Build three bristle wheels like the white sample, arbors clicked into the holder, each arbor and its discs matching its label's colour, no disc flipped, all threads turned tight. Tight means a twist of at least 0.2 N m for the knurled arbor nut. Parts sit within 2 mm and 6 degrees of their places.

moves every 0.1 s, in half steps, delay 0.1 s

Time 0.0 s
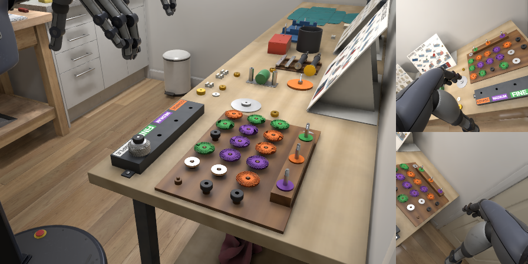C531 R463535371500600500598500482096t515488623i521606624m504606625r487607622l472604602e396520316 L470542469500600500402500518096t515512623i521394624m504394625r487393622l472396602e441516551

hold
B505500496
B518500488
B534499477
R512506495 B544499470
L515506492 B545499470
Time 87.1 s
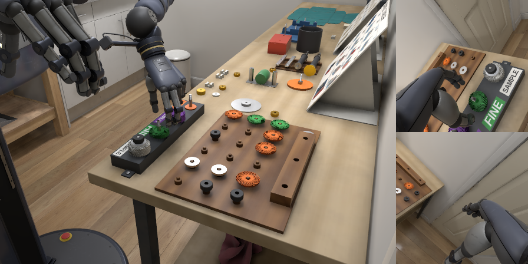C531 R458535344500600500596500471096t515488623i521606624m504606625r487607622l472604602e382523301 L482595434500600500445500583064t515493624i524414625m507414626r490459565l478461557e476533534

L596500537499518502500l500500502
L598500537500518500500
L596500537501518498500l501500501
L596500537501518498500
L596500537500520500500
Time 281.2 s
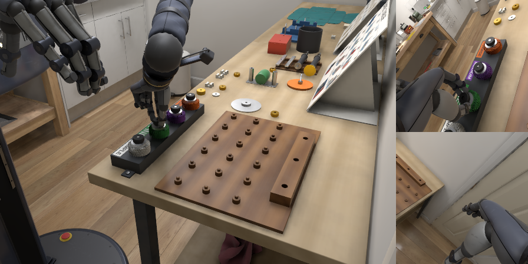C531 R458535344500600500596500471096t515488623i521606624m504606625r487607622l472604602e382523301 L477598433500600499547500412021t515471624i525437625m506434626r490457556l478458551e487525482

L498500499500390500500t500502500e503514565
L499500502500390500500
L499498502499392502500t500501500r500501501l500501501e494504581
L498500501499392502500r500501502
L500498500500392500500i499499500r500500504l500501501e483492593
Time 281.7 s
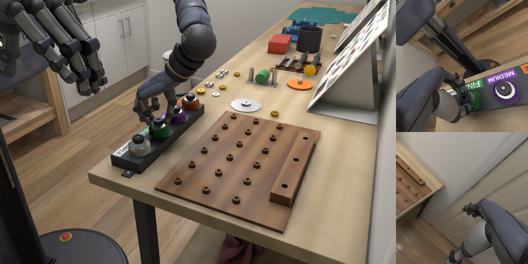C531 R458535344500600500596500471096t515488623i521606624m504606625r487607622l472604602e382523301 L477598432500600500600500490025t514473624i525434625m506431626r490457556l478459551e488528499

L499498502500392500500r500500504l501501505
L499500502498392499500t501501500r500500503e471478590
L498500501498396499500r500503504l501501503
L498498501500406500500r500502503l500500502
L500500500500416500500i500499501r500502503l500500502e480450536
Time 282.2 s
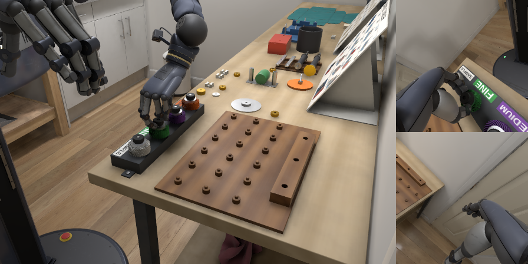C531 R458535344500600500596500471096t515488623i521606624m504606625r487607622l472604602e382523301 L477598433500600500562500578027t515474624i524433625m506431626r490458562l479461556e482523522

L501500498498434499500r500500502
L499498498498450499500r500500502l500500502e492430485
L498500499500458500500e494434478
L499498502502458501500r500500501l501500501e495460488
L498500501502458501500e497506510
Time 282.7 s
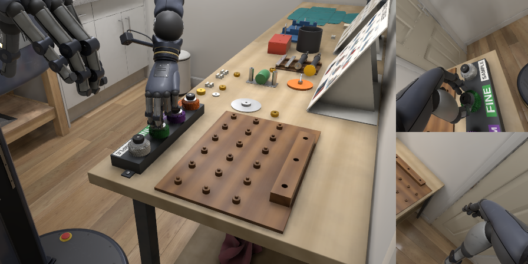C531 R458535344500600500596500471096t515488623i521606624m504606625r487607622l472604602e382523301 L477598432500600500509500600028t515474624i524432626m506431626r490460565l478461559e478508524

L498500501500450500500e498554531
L500500500500438500500
L504500499499428498500
L502500499499416498500
L502498499501402498500e526548457
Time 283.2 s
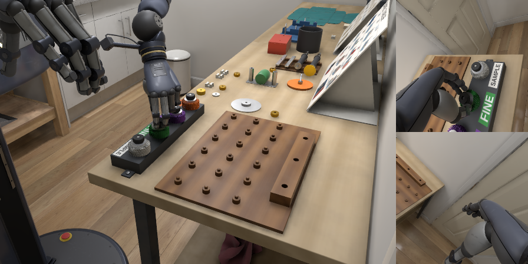C531 R458534345500600500596500471096t515488623i521606624m504606625r487607622l472604602e382523301 L476598433500600501460499592028t515474624i524432626m506431626r490460566l479461559e478519529

L501498496500394500500
L501500496500390500500e541534397
L501502498501390498500
L500500500502390499500e525528380
L496500499502390501500e518492381
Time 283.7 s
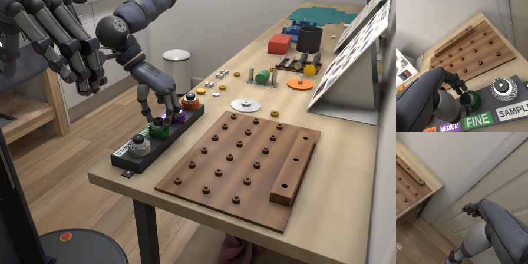C531 R458535344500600500596500471096t515488623i521606624m504606625r487607622l472604602e382523301 L477598432500600499402500520028t515475624i524432626m506431626r490460566l479461559e486531509

Re502502501 L498500499502392501500e508450382
L498500499504424499500e502448418
L500498500504466499500
L499500502502492501500
hold
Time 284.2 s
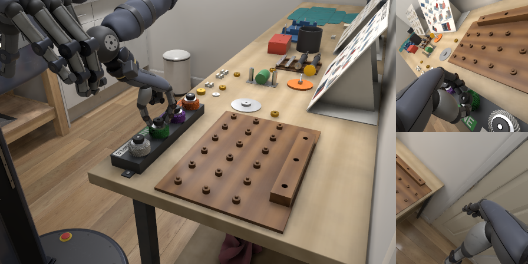C531 R458535344500600500596500471096t515488623i521606624m504606625r487607622l472604602e382523301 L477598432501600500415501448028t515475624i524432626m506431626r490460566l479461559e488525487

hold
hold
L501500498500504500500t500496501i500506500m500506500e499488498
L500500500500508500500e499476498
L499500502500514500500t500496500m500506499e497470497
